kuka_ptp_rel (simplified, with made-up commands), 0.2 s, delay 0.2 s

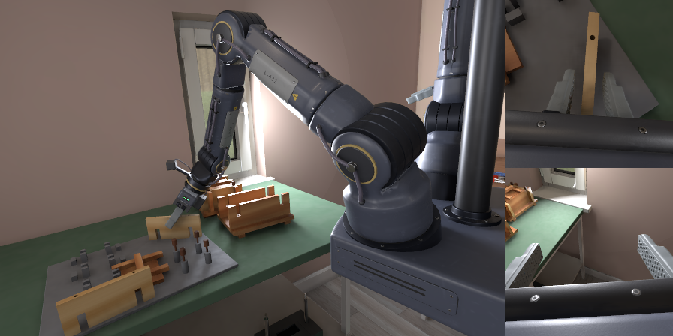R joints 89 -17 -8 128 62 91 40, 233 -409 344, 91 21 -36, 25 -96 8, 110. L joints -5 51 -19 98 87 -29 124, 578 349 61, 42 47 -78, 74 -67 0, 31. Torso joints 501. Base. Camera -144 626 376, 75 -61 -24, -64 -76 -8

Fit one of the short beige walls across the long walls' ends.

L: GRIP(3.0)
